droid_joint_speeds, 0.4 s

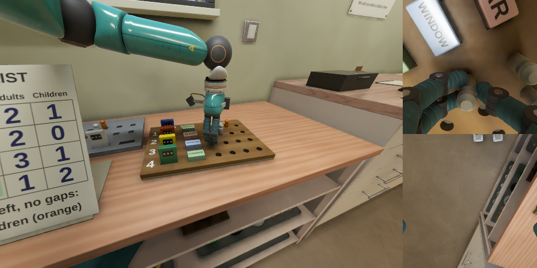R joints 127 72 -64 102 132 -116 -18, 318 -192 1294, 0 0 -100, 0 100 0, 126, tips 0 -75 146, 12 74 147, -12 74 147. L joints 60 66 -61 98 -102 79 72, 458 305 827, 1 -1 -100, 88 48 0, 7, tips 0 13 145, 12 -10 146, -12 -11 146. Torso joints 481. Base. Head 46 30. Camera 171 65 1059, 60 62 -51, 72 -70 0

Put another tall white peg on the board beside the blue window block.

[0.00, 0.00, 0.00, 0.00, 0.00, 0.00, 0.00, 0.00, 0.000, 0.000, 0.000, 0.000, 0.000, 0.000, 0.000, 0.000, 0.000, 0.00, 0.00, 0.00, 0.00, 0.00, 0.00, 0.00, 0.96, 0.000, 0.024, 0.010, 0.000, -0.018, 0.008, 0.000, -0.021, 0.008, 0.000, 0.000, 0.000, 0.000, 0.00, 0.00]
